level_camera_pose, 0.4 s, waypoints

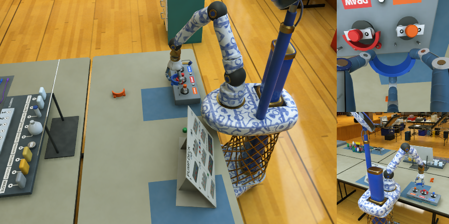R 24 1230 1449, -1 100 -1, -47 -1 -88, 65, tips 0 -46 147, 41 20 147, -26 15 149. Base. Camera 2166, -1 73 69, 100 1 0
R506807612499600499453499412065t500500500i500500500m500500500 B500500500

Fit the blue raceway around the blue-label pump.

R511804650500600500458500409050t500502500i497503500m510494497
